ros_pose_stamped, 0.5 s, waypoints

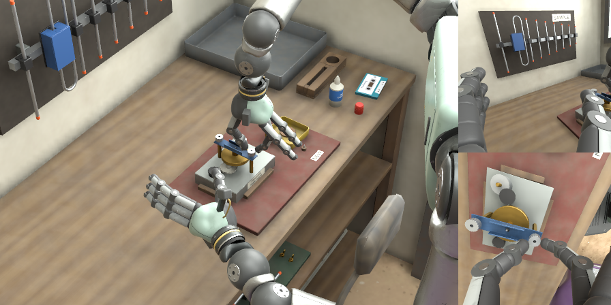R 486 -176 126, 0 1 -100, -100 9 0, 15, tips 0 -17 145, 23 102 129, 0 16 146, -23 102 130. L 577 72 224, 66 -74 14, -70 -67 -24, 126, tips 0 76 145, 23 -74 147, 0 -74 147, -23 -74 147. Base. Camera 278 1133 1249, 15 -74 -65, -98 -18 -1
right_pose: {position: {x: 0.4862, y: -0.1759, z: 0.1257}, orientation: {x: -0.673, y: 0.739, z: 0.001, w: 0.003}}
right_gripper: {position: 0.0151}
right_thumb: {thumb_x: 0.0000, thumb_y: -0.0170, thumb_z: 0.1451}
right_index: {index_x: 0.0230, index_y: 0.1024, index_z: 0.1293}
right_middle: {middle_x: 0.0000, middle_y: 0.0158, middle_z: 0.1465}
right_ring: {ring_x: -0.0230, ring_y: 0.1017, ring_z: 0.1300}
left_pose: {position: {x: 0.5766, y: 0.0718, z: 0.2245}, orientation: {x: 0.559, y: -0.339, z: 0.724, w: 0.221}}
left_gripper: {position: 0.1261}
left_thumb: {thumb_x: 0.0000, thumb_y: 0.0757, thumb_z: 0.1449}
left_index: {index_x: 0.0230, index_y: -0.0741, index_z: 0.1465}
left_middle: {middle_x: 0.0000, middle_y: -0.0741, middle_z: 0.1465}
left_ring: {ring_x: -0.0230, ring_y: -0.0741, ring_z: 0.1465}
base: {forward: 0.0000, left: 0.0000, turn_left: 0.000}

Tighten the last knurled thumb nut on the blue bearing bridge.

right_pose: {position: {x: 0.4857, y: -0.1758, z: 0.1258}, orientation: {x: -0.972, y: 0.234, z: 0.000, w: 0.001}}
right_gripper: {position: 0.0155}
right_thumb: {thumb_x: 0.0000, thumb_y: -0.0168, thumb_z: 0.1446}
right_index: {index_x: 0.0230, index_y: 0.1023, index_z: 0.1294}
right_middle: {middle_x: 0.0000, middle_y: 0.0161, middle_z: 0.1462}
right_ring: {ring_x: -0.0230, ring_y: 0.1028, ring_z: 0.1294}
left_pose: {position: {x: 0.5768, y: 0.0716, z: 0.2244}, orientation: {x: 0.559, y: -0.339, z: 0.723, w: 0.221}}
base: {forward: -0.0001, left: 0.0000, turn_left: 0.000}
